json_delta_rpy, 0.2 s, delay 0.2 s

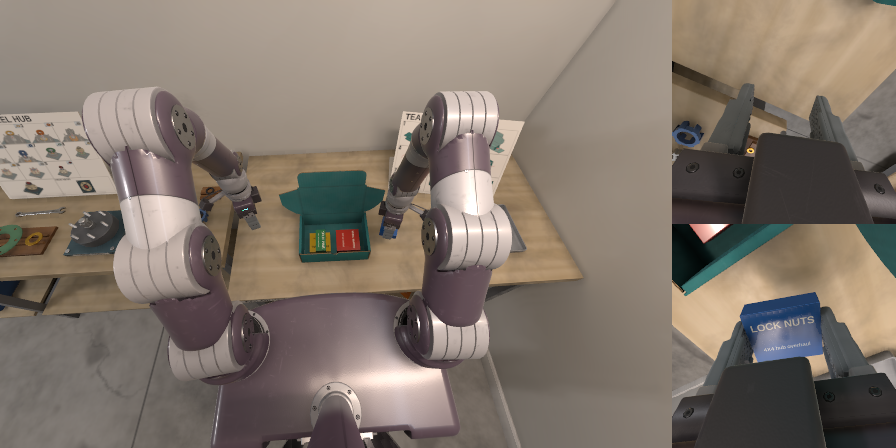R 408 -208 959, 1 -1 -100, 94 -33 1, 65. L 426 227 1031, -1 0 -100, -95 -31 1, 56. Base. Camera 10 -4 1680, 50 -3 -87, -6 -100 0

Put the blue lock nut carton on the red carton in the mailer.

{"right": {"position": {"x": -0.1, "y": 50.2, "z": -0.4}, "rotation": {"roll": 0.0, "pitch": -0.1, "yaw": 6.9}, "grip": 0.67}, "left": {"position": {"x": -0.1, "y": 0.4, "z": 0.0}}}
